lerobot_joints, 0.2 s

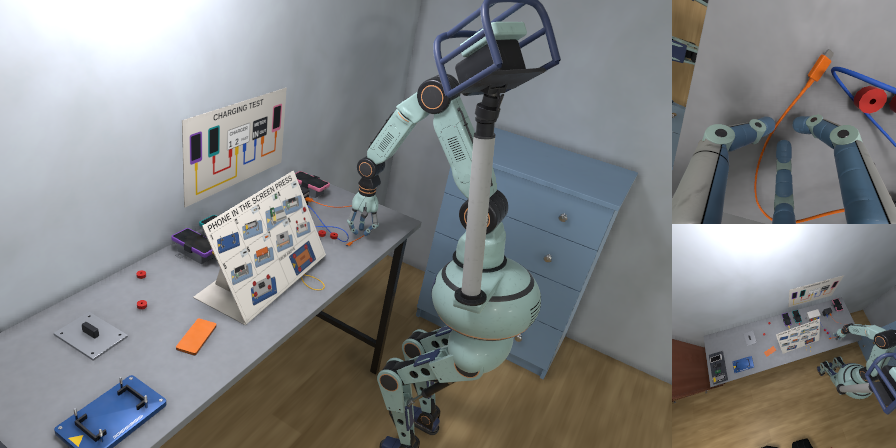R joints 0 20 125 -1 25 2, 364 -5 29, 0 -1 -100, 100 -3 0, 23, tips 0 -20 146, 17 10 147, -17 10 147. Torso joints 229. Base. Camera -390 1551 1072, 41 -75 -51, -84 -54 11
{"j1.pos": 0.5, "j2.pos": 20.1, "j3.pos": 125.2, "j4.pos": -0.8, "j5.pos": 25.3, "j6.pos": 2.2, "grip.pos": 17, "thumb_x.pos": 0.0, "thumb_y.pos": -19.9, "thumb_z.pos": 146.3, "index_x.pos": 17.2, "index_y.pos": 9.9, "index_z.pos": 146.7, "middle_x.pos": -16.9, "middle_y.pos": 9.8, "middle_z.pos": 146.6, "t1.pos": 228.9, "forward.pos": 0.0, "left.pos": 0.0, "turn_left.pos": 0.0}

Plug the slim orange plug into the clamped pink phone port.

{"j1.pos": 0.1, "j2.pos": 21.6, "j3.pos": 125.3, "j4.pos": 0.0, "j5.pos": 23.4, "j6.pos": 1.6, "grip.pos": 17, "thumb_x.pos": 0.0, "thumb_y.pos": -19.5, "thumb_z.pos": 146.5, "index_x.pos": 16.8, "index_y.pos": 9.9, "index_z.pos": 146.9, "middle_x.pos": -16.6, "middle_y.pos": 9.9, "middle_z.pos": 146.7, "t1.pos": 228.9, "forward.pos": 0.2, "left.pos": 0.0, "turn_left.pos": 0.0}
